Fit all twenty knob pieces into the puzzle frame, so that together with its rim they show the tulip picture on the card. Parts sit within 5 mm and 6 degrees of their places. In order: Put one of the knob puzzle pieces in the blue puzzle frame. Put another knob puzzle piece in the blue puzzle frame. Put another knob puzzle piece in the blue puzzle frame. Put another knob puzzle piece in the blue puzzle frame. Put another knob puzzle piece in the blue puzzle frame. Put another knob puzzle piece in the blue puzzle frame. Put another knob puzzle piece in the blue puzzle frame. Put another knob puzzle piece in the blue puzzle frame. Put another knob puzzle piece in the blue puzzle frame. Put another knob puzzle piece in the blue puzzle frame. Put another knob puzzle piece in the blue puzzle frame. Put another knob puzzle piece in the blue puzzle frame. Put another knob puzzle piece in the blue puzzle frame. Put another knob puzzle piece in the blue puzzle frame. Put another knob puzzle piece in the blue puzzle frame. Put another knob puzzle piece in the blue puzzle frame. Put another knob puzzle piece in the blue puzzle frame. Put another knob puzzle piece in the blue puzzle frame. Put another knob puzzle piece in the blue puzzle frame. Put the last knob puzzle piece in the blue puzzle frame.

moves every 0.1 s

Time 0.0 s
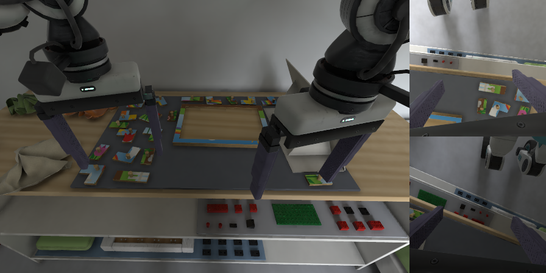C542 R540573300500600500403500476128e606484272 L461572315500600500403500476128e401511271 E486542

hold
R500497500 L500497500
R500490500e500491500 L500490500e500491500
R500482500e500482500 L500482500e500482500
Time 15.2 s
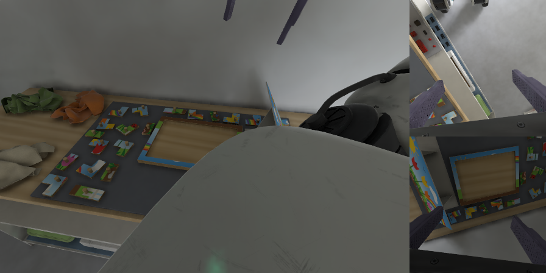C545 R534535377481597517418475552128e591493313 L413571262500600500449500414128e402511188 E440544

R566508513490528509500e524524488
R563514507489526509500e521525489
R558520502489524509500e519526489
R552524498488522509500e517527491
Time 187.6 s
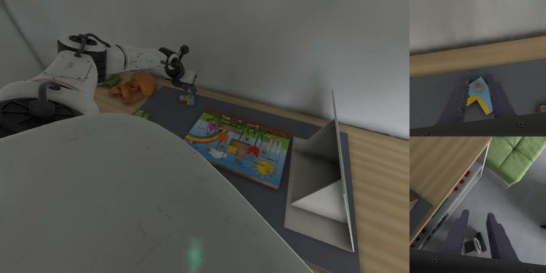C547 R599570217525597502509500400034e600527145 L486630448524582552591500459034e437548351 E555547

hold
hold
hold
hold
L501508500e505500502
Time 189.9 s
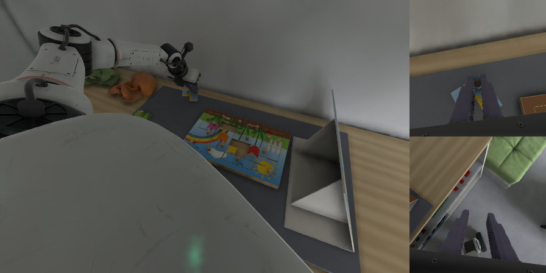C547 R599569217525597502509500400034e600527146 L492624439526582552589500454012e432543350 E555547

L531496455500508500500
L533499451499508500500
L534501450499508500500
L534501450499509500500
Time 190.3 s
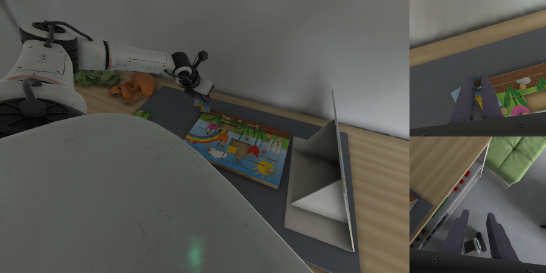C547 R599569217525597502509500400034e600527146 L507624417532582548582501443012e426540347 E555547

L534501449499509500500
L534501449499509500500
L535501450499509500500
L535501450500508500500
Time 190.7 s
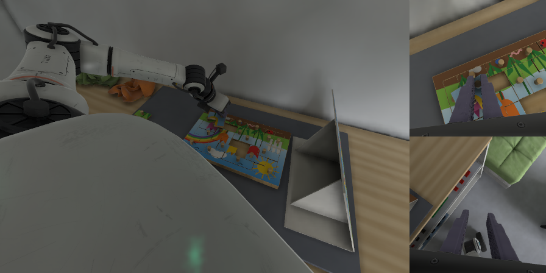C547 R599569217525597502509500400034e600527146 L522624395538582543574501433012e427541348 E555547

L534500450500508500500
L533500451499509500500e516505507
L530501455499508500500e518506507
L526502462500507499500e517506506
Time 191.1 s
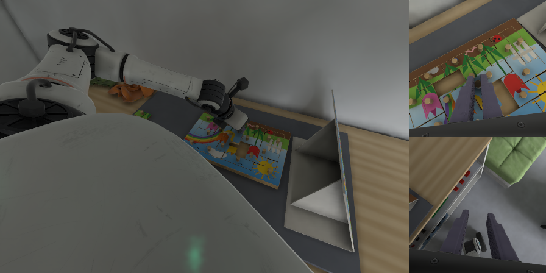C547 R599570217525597502509500400034e600527146 L536624374543582538565501424012e434544350 E555547

L518505473500505500500
L511507484500503500500
L505515492
L502520497
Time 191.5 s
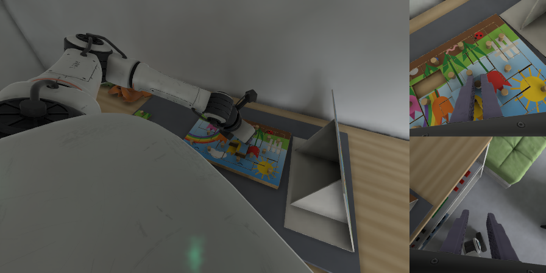C547 R599570217525597502509500400034e600527146 L540629367545582536562501422012e440547352 E555547

L500513500
L499504500
hold
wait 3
L500500500
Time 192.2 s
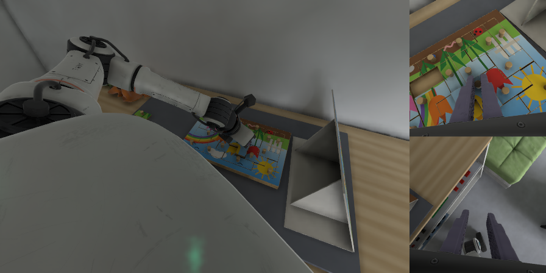C547 R599570217525597502509500400034e600527146 L540631367545582536562500422012e440548352 E555547

L500502500
L500505500
L500506500
L500504500
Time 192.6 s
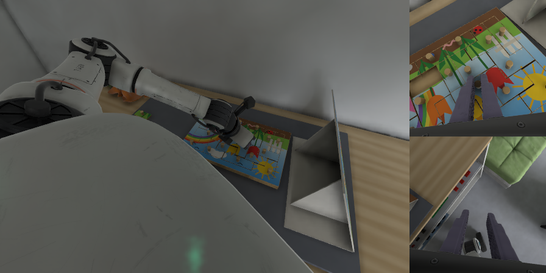C547 R599570217525597502509500400034e600527146 L540633367545582536562500422012e441549352 E555547

L499503500
hold
L499501500
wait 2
L500500500500500500510
L500500500500500500509
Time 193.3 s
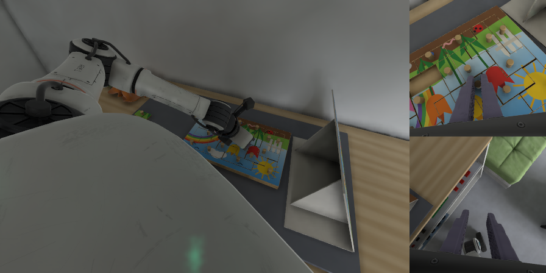C547 R599570217525597502509500400034e600527146 L539634367545582536562500422012e441549352 E555547

hold
hold
hold
L500493500
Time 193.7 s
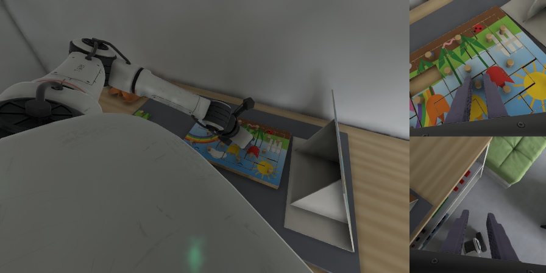C547 R599570217525597502509500400034e600527146 L539634367545582536562500422021e441549352 E555547

L500484500
L494482502499499501500
L486486507498498501513
L472490513497495503500
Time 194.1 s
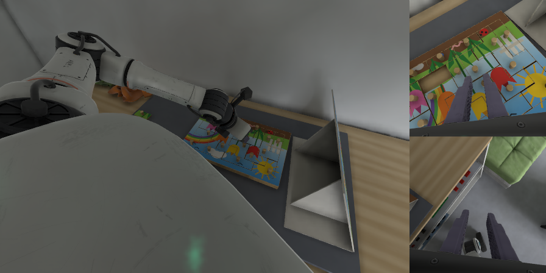C547 R599570217525597502509500400034e600527146 L535627369543583536564500423023e436546351 E555547

L458492519496493504500
L449496524496491505500
L444499525495490505500
L442501526494490505500
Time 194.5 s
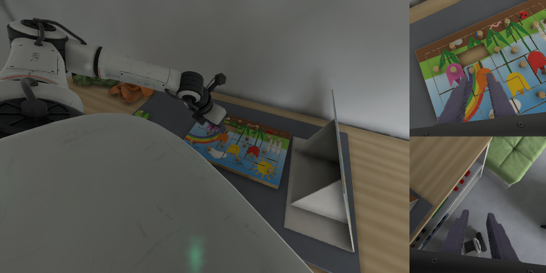C547 R599570217525597502509500400034e600527146 L512625380532588535575500433034e423539346 E555547

L442501527494490505500
L442501526494490505500
L442501526494489505500
L441501526493489505500e484494487
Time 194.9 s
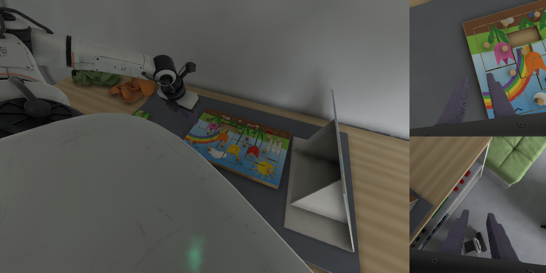C547 R599570217525597502509500400034e600527146 L486625392520593530584500446034e413533339 E555547

L442501526493490505500
L443501526493490504500
L442501525493490504500
L442500525494490504500
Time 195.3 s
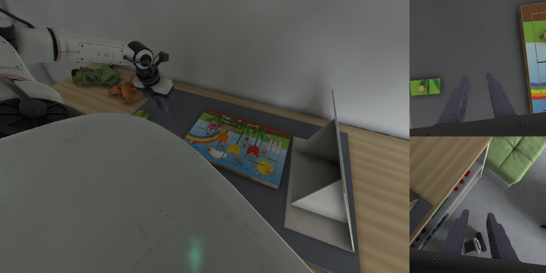C547 R600569217525597503509500400034e600527146 L460626403510597522592499460034e409531335 E555547

L443501525494490503500
L447505523494491503500
L454509520494492503500
L466512516496494502500
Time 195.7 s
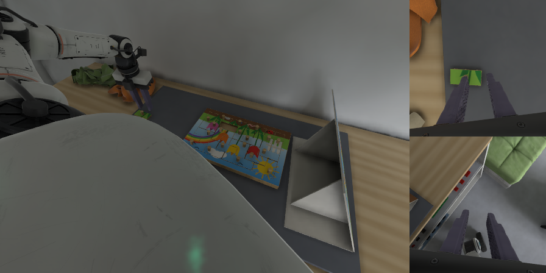C547 R599569217525597503509500400034e600527146 L438628413505599513596499472034e412533338 E555547

L478514510498496502500
L488510505499497501500
hold
L499500501
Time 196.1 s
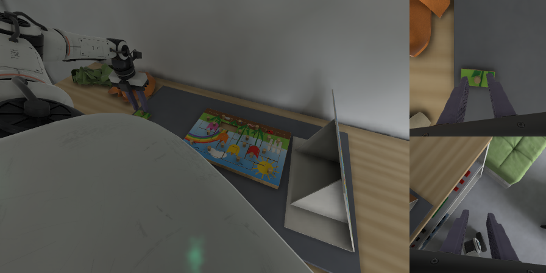C547 R599569217525597502509500400034e600527146 L434632415504599511597499475034e415535340 E555547

hold
hold
L500506500
L499513500500500500493
L499514500
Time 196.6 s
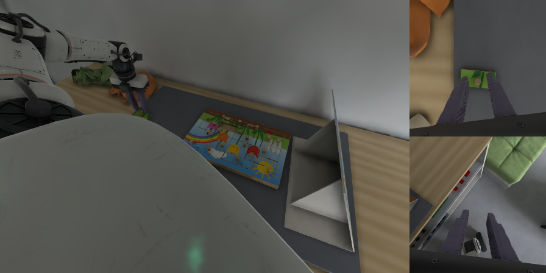C547 R599569217525597502509500400034e600527146 L434634415503599512597500476034e416535341 E555547

L500510500
L501505500
L500502500
hold
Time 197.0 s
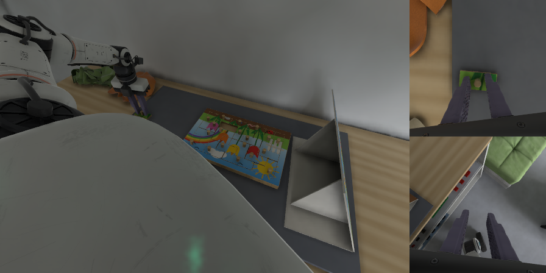C547 R599569217525597502509500400034e600527146 L434637415503599512597500475027e417536342 E555547

L500500500500500501473
hold
hold
hold
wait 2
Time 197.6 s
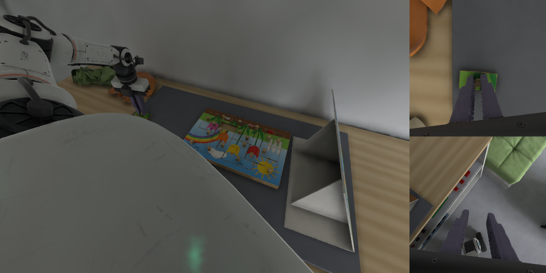C547 R599569217525597502509500400034e600527146 L434637415503599512597500475012e417536342 E555547

L500489500
L501479500
L508475498
L518477496
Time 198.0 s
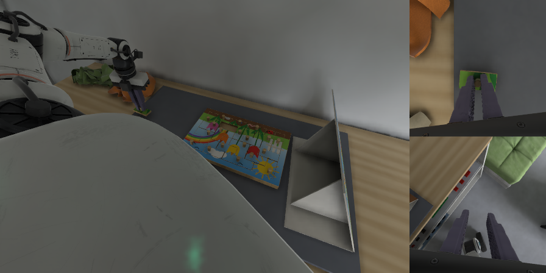C547 R600569217525597502509500400034e600527146 L435630415503599512597500475012e415534340 E555547

L532484492
L544492489
L552497488500499499500
L556499487
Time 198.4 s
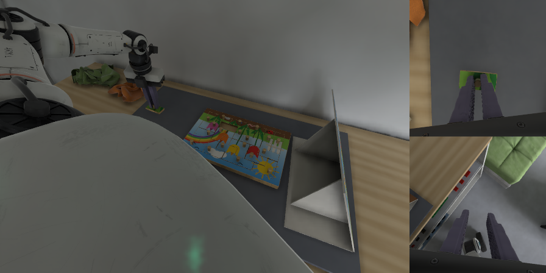C547 R599569217525597502509500400034e600527146 L453625411503599512597500476012e416534341 E555547

L558500486
L559500486
L558500486500499500500
L558500486
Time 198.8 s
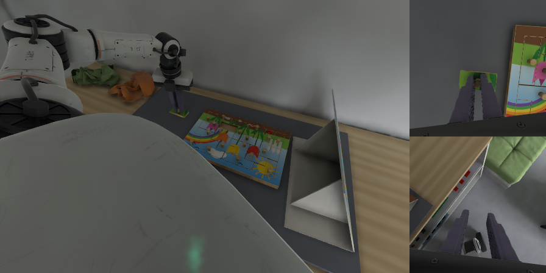C547 R599569217525597502509500400034e600527146 L479625404503599512597500477012e424539346 E555547

L558500487e531509516
L557501487
L557500487500499499500
L556501486
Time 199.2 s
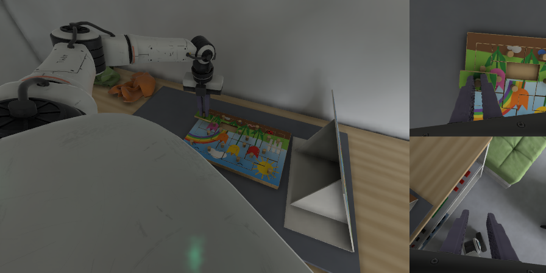C547 R599570217525597502509500400034e600527146 L505625398503599512598500478012e439544352 E555547

L551500488
L544501490
L531504492500499500500
L519508495
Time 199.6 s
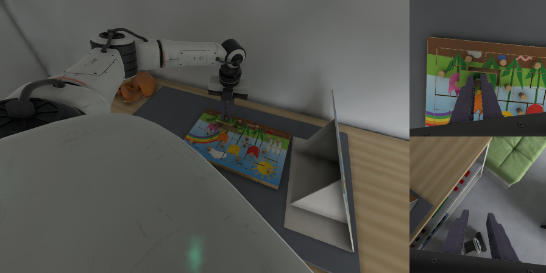C547 R599570217525597502509500400034e600527146 L524626393502599512598500479012e454547355 E555547

L509514498
L502519499
L499513501
hold
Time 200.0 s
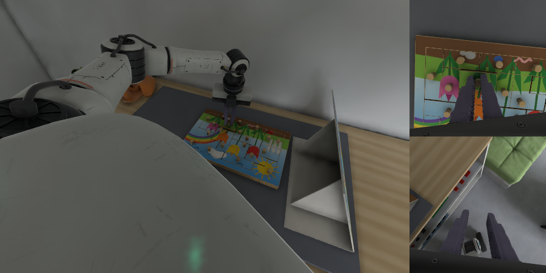C547 R599570217525597502509500400034e600527145 L526632393502599512598500479012e457550355 E555547

hold
hold
L500502500
L500505500
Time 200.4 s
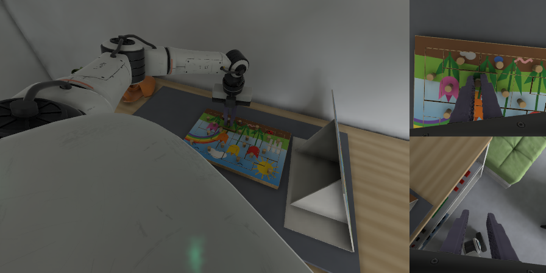C547 R599570217525597502509500400034e600527146 L526633393503599512598500479012e457550355 E555547

L500506500
L500505500
L500504500e502498501
L500503500
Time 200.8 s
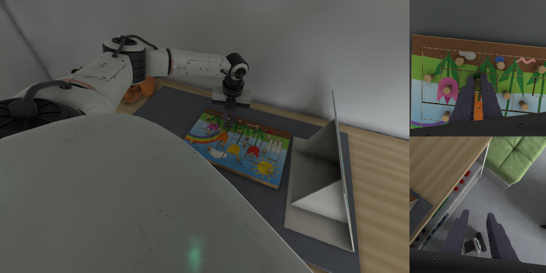C547 R599569217525597502509500400034e600526146 L526635393503599512598500479012e458550355 E555547

hold
L500501500
hold
hold
L500501500500500500510
L500501500500500500509
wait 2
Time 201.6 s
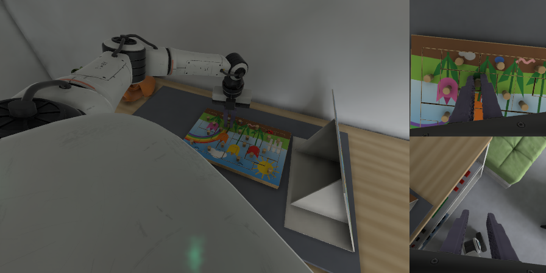C547 R600569217525597502509500400034e600527146 L526635393503599512598500479013e458549355 E555547

hold
hold
L500495500
L500485500
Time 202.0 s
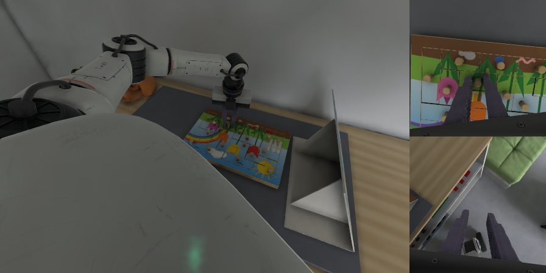C547 R599569217525597502509500400034e600527146 L526635393503599512598500479021e457549355 E555547

L499476498
L496473492499500501500
L491471484498500501513
L486467475497500500500
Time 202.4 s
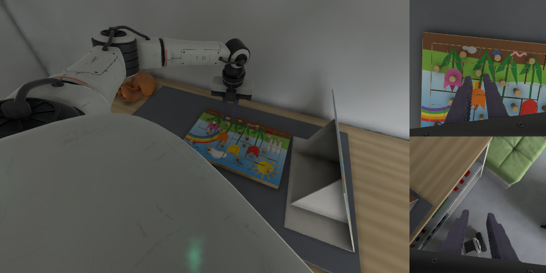C547 R599569217525597502509500400034e600527146 L524623389502599511598500479021e453545355 E555547

L482466469497500501500
L480468464497500501500
L480471461496500501500
L478475460496500501500
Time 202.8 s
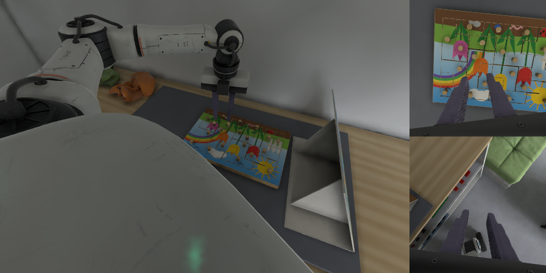C547 R599569217525597502509500400034e600527146 L515609374502600507598500479034e441540353 E555547

L477476459496500501500
L477478457496500501500
L479481460496500501500
L481485465
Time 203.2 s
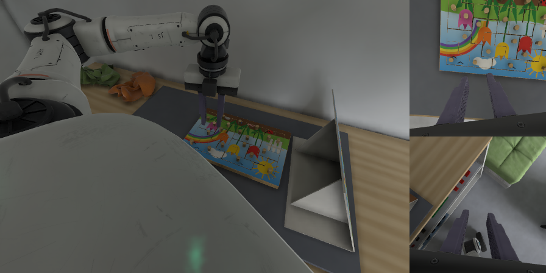C547 R600569217525597502509500400034e600527146 L505599356501600503598499479034e430537349 E555547

L485489472497500501500
L490493481
L494496489498500501500
hold
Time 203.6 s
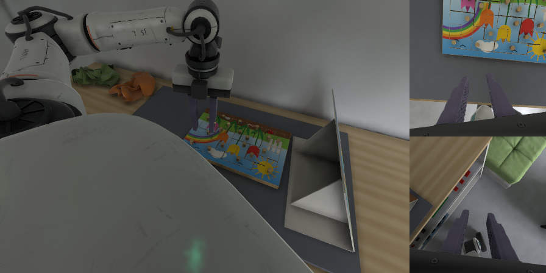C547 R599569217525597502509500400034e600527146 L500595347500600501598500479034e426536347 E555547

hold
L500500499
hold
L500500500
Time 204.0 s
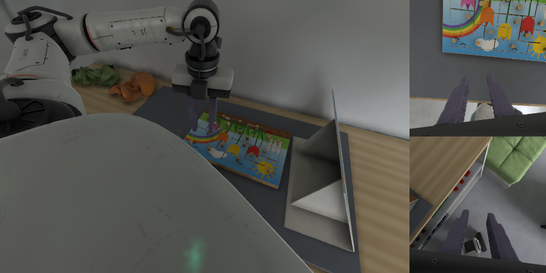C547 R599569217525597502509500400034e600527146 L500595347500600500598500479034e426536347 E555547

hold
hold
hold
hold
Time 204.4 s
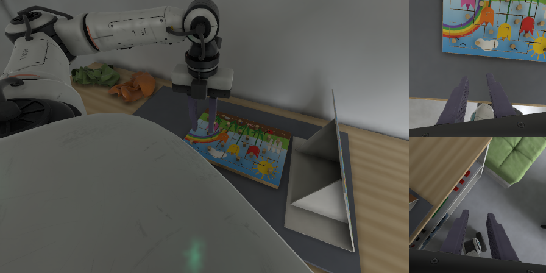C547 R599569217525597502509500400034e600527146 L500595347500600500598500479034e426536347 E555547

hold
hold
hold
hold
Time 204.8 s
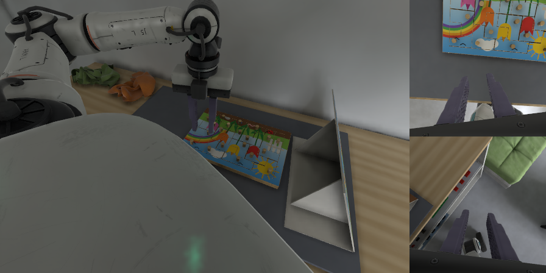C547 R599569217525597502509500400034e600527146 L500595347500600500598500479034e426536347 E555547

done
